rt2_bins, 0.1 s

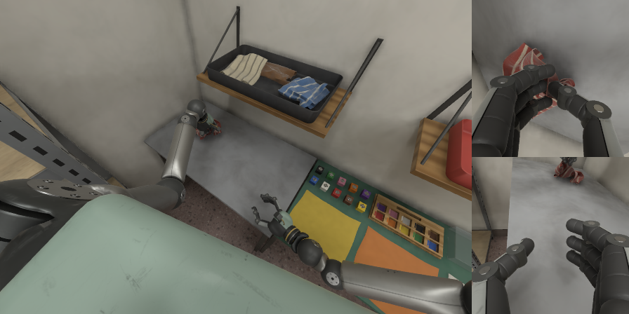R 387 31 81, 48 82 -30, 87 -42 26, 40, tips 0 -30 145, 23 28 147, 0 28 147, -23 28 147. L 667 420 96, 37 11 -92, -91 23 -34, 0, tips 0 6 143, 23 -4 144, 0 -11 147, -23 -3 144. Base. Head 23 54. Camera 121 29 765, 53 22 -81, 39 -92 0

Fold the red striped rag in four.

0 128 128 128 128 128 128 172 128 128 128 128 128 128 128 128 128 128 128 128 120 121 132 126 128 132 255 128 128 128 128 128 128 128 128 128 128 128 128 128 128 128 128 128
